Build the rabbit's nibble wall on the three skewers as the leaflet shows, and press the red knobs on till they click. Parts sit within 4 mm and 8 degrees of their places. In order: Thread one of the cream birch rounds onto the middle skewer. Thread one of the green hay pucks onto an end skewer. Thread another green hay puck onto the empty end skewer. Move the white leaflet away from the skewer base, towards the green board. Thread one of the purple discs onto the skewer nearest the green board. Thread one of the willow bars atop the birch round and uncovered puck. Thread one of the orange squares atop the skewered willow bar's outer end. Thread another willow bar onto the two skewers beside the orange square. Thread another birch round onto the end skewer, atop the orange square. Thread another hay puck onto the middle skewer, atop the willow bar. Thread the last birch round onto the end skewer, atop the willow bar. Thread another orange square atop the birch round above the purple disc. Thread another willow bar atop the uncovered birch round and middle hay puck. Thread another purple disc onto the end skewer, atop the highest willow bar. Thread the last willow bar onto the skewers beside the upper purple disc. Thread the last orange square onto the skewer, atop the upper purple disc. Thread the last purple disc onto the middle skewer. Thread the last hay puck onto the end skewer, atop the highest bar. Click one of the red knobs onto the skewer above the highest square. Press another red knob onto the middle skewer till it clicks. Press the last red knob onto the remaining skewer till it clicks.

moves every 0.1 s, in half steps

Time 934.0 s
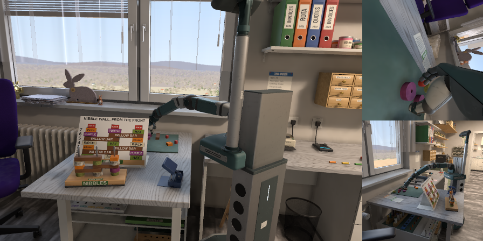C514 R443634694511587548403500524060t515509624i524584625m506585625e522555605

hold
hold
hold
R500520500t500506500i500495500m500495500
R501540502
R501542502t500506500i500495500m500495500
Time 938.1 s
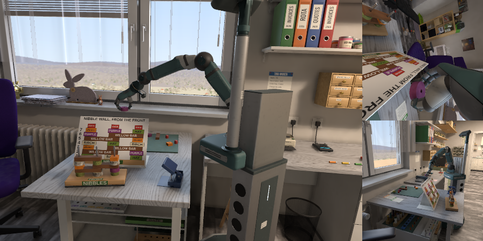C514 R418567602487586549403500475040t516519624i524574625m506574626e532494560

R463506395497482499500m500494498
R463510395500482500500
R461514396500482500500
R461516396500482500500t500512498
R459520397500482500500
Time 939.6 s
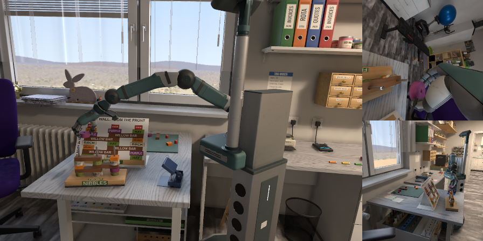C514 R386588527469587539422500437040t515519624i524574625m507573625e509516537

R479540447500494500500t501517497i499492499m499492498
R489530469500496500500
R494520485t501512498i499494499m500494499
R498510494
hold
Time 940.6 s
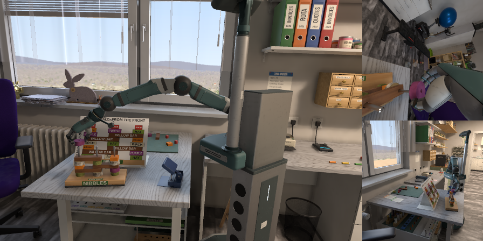C514 R382595522468587537423499437040t516519624i524574625m506574625e504524534

R488516508494506499500
R495512503
R501510502
R503512501500500500500
R500514500
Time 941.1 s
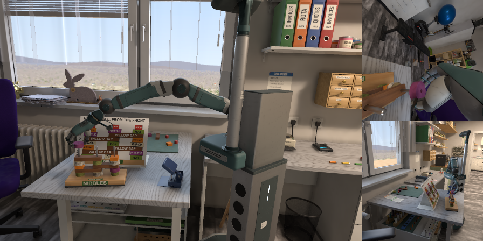C514 R382598523470588536421498438040t516519624i524574625m506574625e503527534

R500512500
R500506500
hold
hold
hold
R502514499
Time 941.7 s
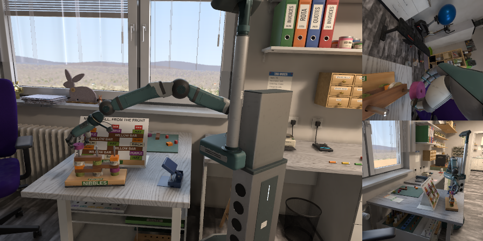C514 R381600523470588536421498438040t516518624i524574625m506574625e503528534

R502528499
R502540499
R502542499t501514498i499493499m500493498
R502536499t501515498i499492499m500492498
R500526500t502517497i499491499m500491498
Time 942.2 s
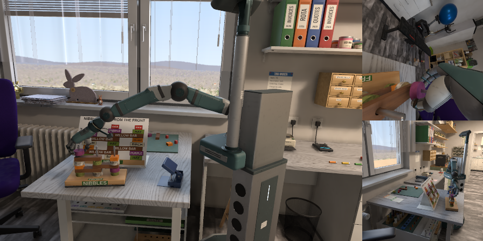C514 R381608523470588536421498438040t515519624i524574625m506574625e501532534

R500514500
R500506500i499491498
Rt501512498i499494498m500494498
hold
hold
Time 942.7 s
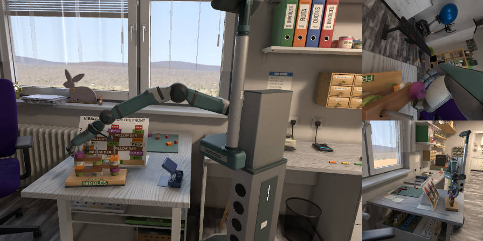C514 R381611523470588536421498438040t515518624i524574625m506573625e501533534

hold
Rt501506499i500497500m500497499
R502498499t500499500i500500501m500499500
R502496499t500498500i500502500m500502500
R502494499t500496500i500504500m500504500
R501488502t500493500i500508500m500509500
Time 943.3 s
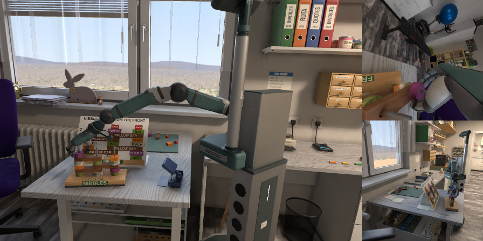C514 R382610523470588536422498438047t515515624i524577625m506577625e501532534

R501482502t500494500
R502466503t500497500i500504500
R504450507m500501500
R508424519500502500500
R515408533500504500500
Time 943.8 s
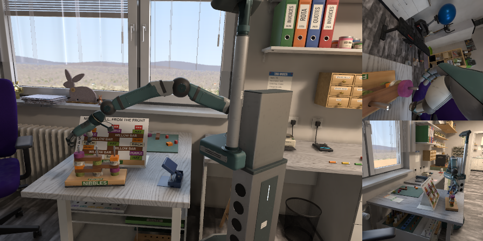C514 R383597525470588537421498439057t515510624i524583626m506583626e503526535

R524404549500506500500
R532412561502508499500
R535424573502510499500
R539434582500512500500
R543444589500512500500
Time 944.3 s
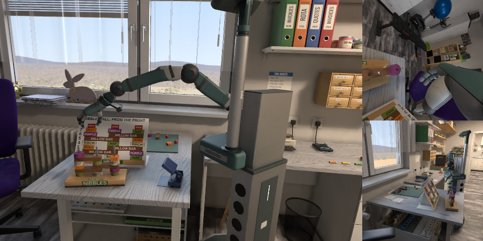C514 R391576543472588539416498446057t515510624i524583626m506583626e513510541

R546452592502514499500
R546462597502514499500
R546468600502516499500
R547472601502516499500
R548476603502516499500
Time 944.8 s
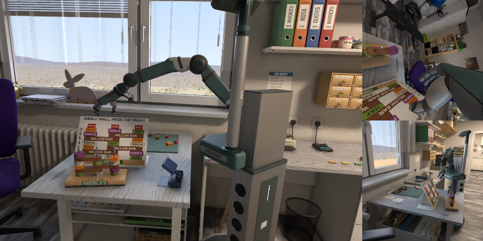C514 R404567567478587543410498457057t515510624i524583626m506583626e524498549

R548484603502516499500
R548488603502516499500
R547492606502518499500
R547498606500518500500
R547502606500518500500
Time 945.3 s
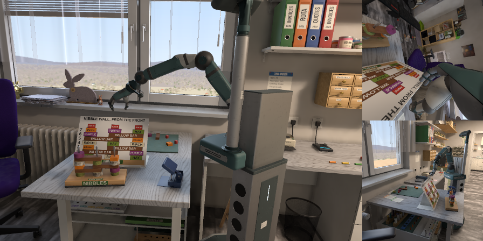C514 R416565593485587547404499471057t515510624i524583626m506583626e532493556

R546506607502518499500
R544508608502518499500
R544512608503518501500
R546516607503518501500
R543520606502518499500
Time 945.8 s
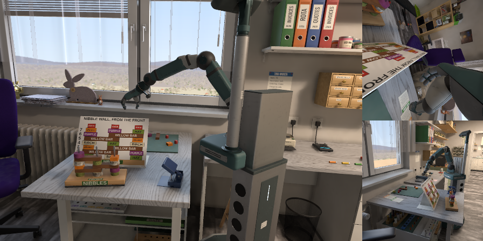C514 R428568620492586550401499487057t515510624i524583626m506583626e535493564

R541524607502518499500
R540526606502516499500
R541530603503516501500
R538532602503516501500
R536536603502516499500
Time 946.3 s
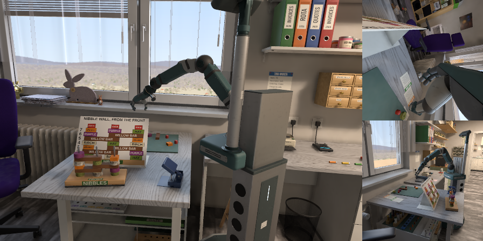C514 R437575643499586551400499500057t515510624i524583626m506583626e534497574

R538540602502516499500
R537544601503516501500
R536546599503514501500
R535550597502514499500
R535554595500514500500
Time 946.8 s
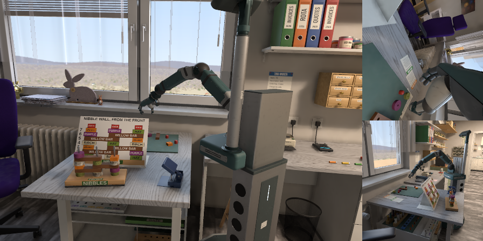C514 R447588671508586551401500515057t515510624i524583626m506583626e532507586

R535558590501514502500
R532562587503512501500
R530568584503510501500
R529576582502510499500
R528582573502510499500
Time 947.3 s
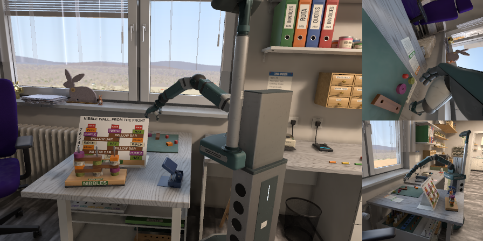C514 R455606693513585550403500525057t515510624i524583626m506583626e530523600

R525586565503508501500
R521592556503506501500
R516596545501506502500
R510586529
R505568514
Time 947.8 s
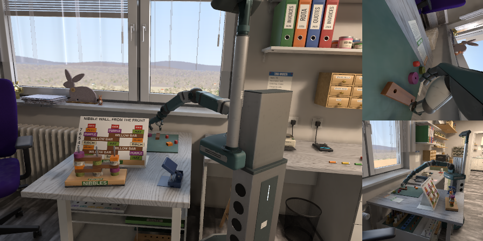C514 R459629705516585550405500530057t515510624i524583626m506583626e529544609

R502544506
R501526502
R501512502500500500500
R500506500
hold
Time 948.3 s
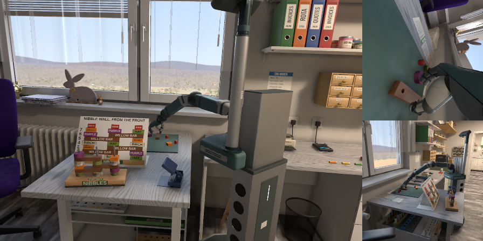C514 R459634705516585550405500530057t515510624i524583626m506583626e529550610

hold
hold
R504494499t500503500i500499500m500499500
R509490499t501509500i500496500m500496499
R513492498t500504500i500499500m500498500
R516500499500502500500t501509499i500495499m500495499
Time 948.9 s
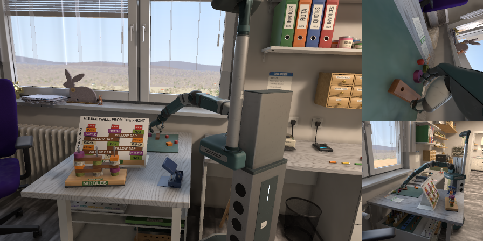C514 R461633705516585550405500530049t515516624i524580626m506580625e529548610

R512504499t500498500i500499500m500499500
R507506500
R502506499
Rm500501500
R500502500
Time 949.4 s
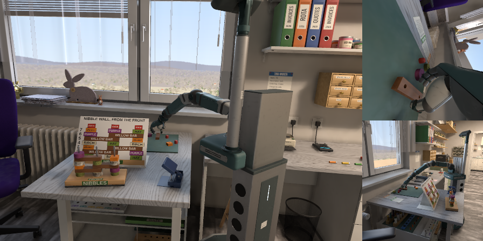C514 R462634705516585550405500531050t515515624i524579626m506580625e530547610

Rt500499500
hold
hold
R500520500t500505500i500495500m500496500
R500538500
R500540500t500505500i500495500m500495500
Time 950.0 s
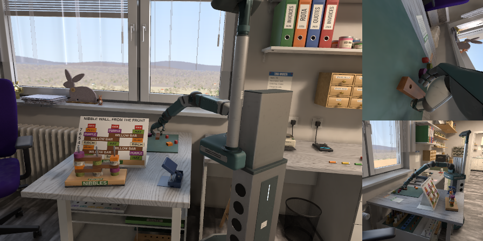C514 R462639705516585550405500531043t515518624i524575626m506576625e529550610

R500526500t500504500i500494500m500496500
R500512500t500504500i500494500m500496500
Rt500504500i500494500m500496500
Rt500504500i500494500m500496500
Rt500504500i500494500m500496500
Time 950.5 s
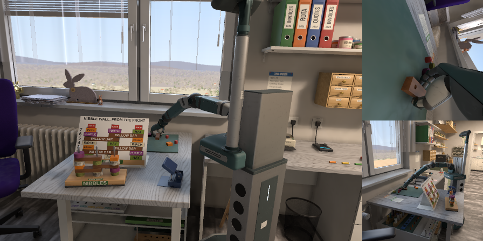C514 R462641705516585550405500531031t515523625i524567626m506571625e529553611

Rt500499500i500494500m500501500
Rt500499500i500493500
Rt500504499i500497499m500498499
Rt501513498i499495498m500494499
Rt501519496i499493497m500492498
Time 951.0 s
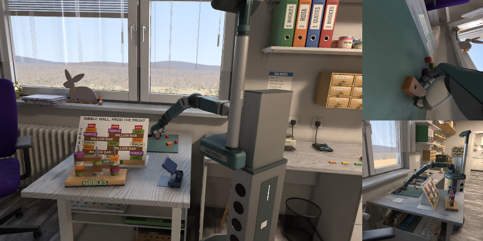C514 R462641705516585550405500531028t515524624i524565626m506570625e529553611

R503500501t501519495i498491497m500492498
R503494501t501515496m500493498
R501486497t501512497i499492498m500494498
R495476486500498500500
R491472470500496500500
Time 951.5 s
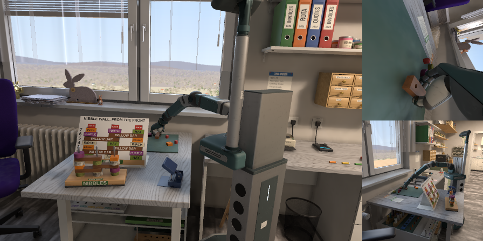C514 R462638703516585551405500530027t515525624i524565626m507569625e529549610

R486472447500494500500
R482476423500490500500
R478480411500488500500
R479484408499488498500t501514497m499494498
R480492407497488499500t501516496i498491497m499493498
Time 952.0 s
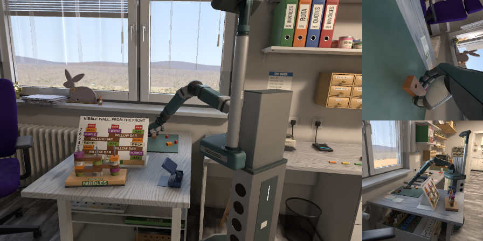C514 R457633683511585552402500521027t515525624i524565626m506569625e527533603

R482498406498488501500t501517496i498490497m499492498
R482506406500488500500
R484514409499488498500
R487524424499490498500
R492528445500492500500t501516496i499491497m500493497
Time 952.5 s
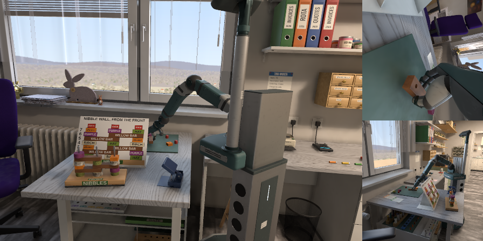C514 R453636661506585553401500512026t515525624i524564626m506569625e523524594

R495530467t501514497i499492498m500494498
R496526483497500499500t501512497i499493498m500495498
R496516493491506501500
R494508499484512501500
R497502502478520503500
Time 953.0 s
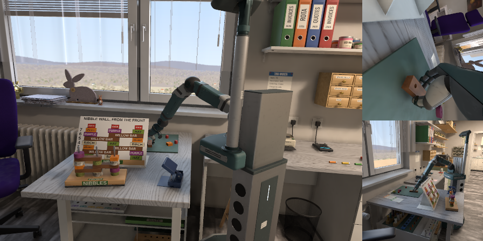C514 R452641658507588548401500515027t516525624i524565626m506569625e521527594

R498500504475524505500
R496498505476526507500
R496498505476526507500
R496498505477528508500
R497498507478528510500
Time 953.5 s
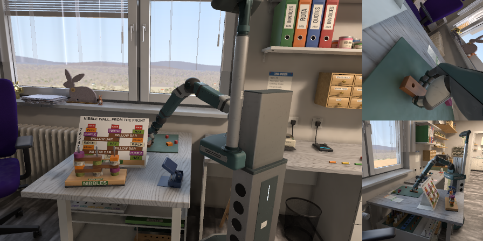C514 R451641658510597524408500539026t516525624i524564626m506568624e522528595

R499500506478530510500
R499500506480530509500
R499500506481530511500
R499500506482530512500
R498500504483530514500
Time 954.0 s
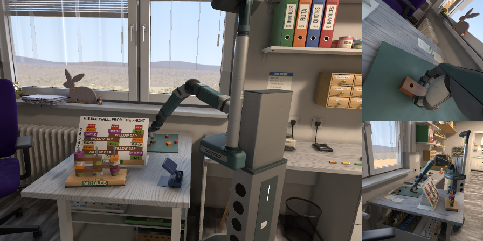C514 R451641659504600504422500562026t515525624i524564626m506568624e522530596

R498498504484530516500
R501500504486530515500
R501500504486530515500
R501500504487530516500
R502500503488530518500
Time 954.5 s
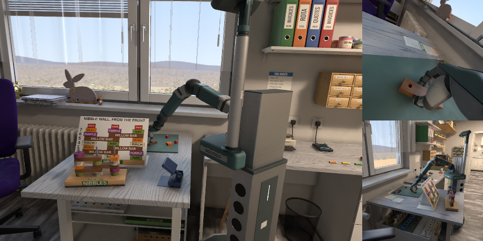C514 R450641659489599492441500581026t515525624i524564626m506568624e523530597

R503500505488530518500
R502502503488528518500
R502502503489528519500
R504502502489528522500
R504500502490528524500
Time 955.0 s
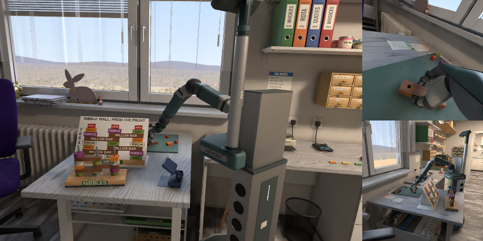C514 R450641660468594487464500593026t515525624i524564626m506568624e524529598

R504502502492526524500
R503502501494522523500
R503502501495518518500
R500500500499504506500
R500500500502492492500
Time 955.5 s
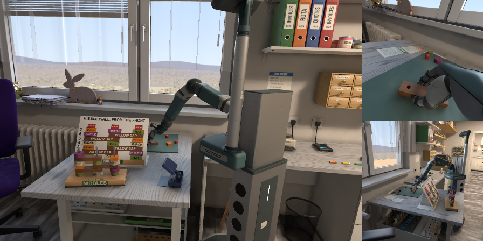C514 R450641660455589489476500597026t515525624i524564626m506568624e524529598

R497492499504486485500
R497482499504486485500
R497466499503490491500
R500450500
R501422497
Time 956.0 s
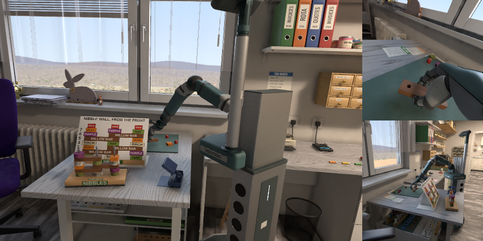C514 R450633660464592488468500595026t515525624i524564626m506568624e525525597

R500400493
R497388485500498500500t501513497i499492498
R497390478t501514497i499491498m500495499
R497394471499496498500t502516496i499490497m500494498
R497396463499494498500t502517496
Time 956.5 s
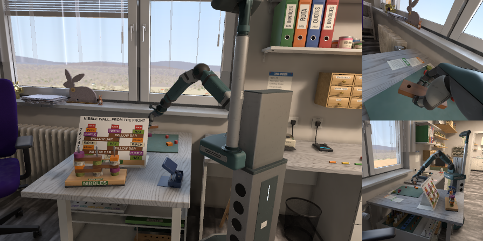C514 R449605655464592487466500594025t515525624i524564626m506568625e533508588

R495398453500494500500
R495402443500492500500
R494408434500490500500
R495416428499490498500
R494424420499488498500
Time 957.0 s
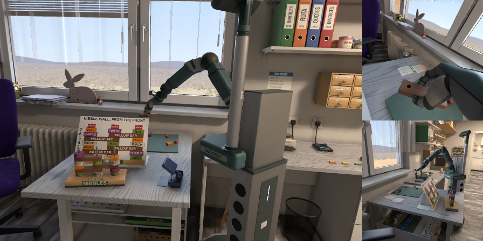C514 R449582639465592485459500591025t515525624i524564626m506568624e541494575

R494428412499488498500
R495436407500486500500
R494442402500486500500
R494450398500484500500
R496456394499484498500
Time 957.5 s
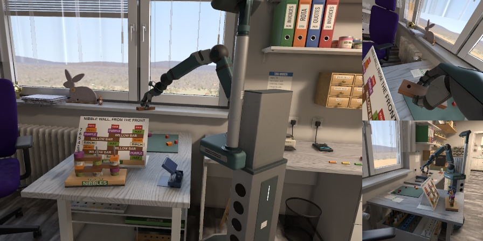C514 R448566615467592481447499585025t515525624i524564626m506568624e551484561

R496462391499482498500
R495470397499482498500
R496482433
R497494471498496501500
Rt502514497i499492498
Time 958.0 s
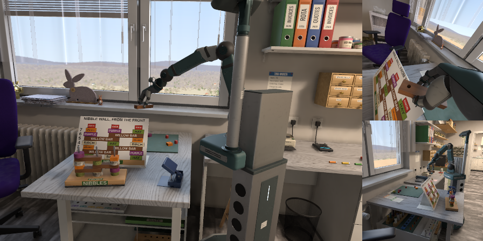C514 R448561598469592477440500580025t515525624i524564626m506568624e558481554

Rt502512498i499493498m500496499
hold
Rt502512497
R499496477500494500500
R498488433500486500500
